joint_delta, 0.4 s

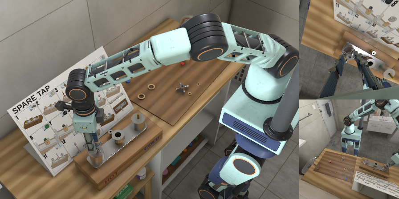R joints -72 51 -31 75 27 60 1, 385 487 177, 0 0 -100, 59 -81 0, 35. Torso joints 445. Base. Camera -144 858 1126, 40 -51 -76, -79 -61 -1

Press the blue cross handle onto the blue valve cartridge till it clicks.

R505469496529490502487500 B500500500
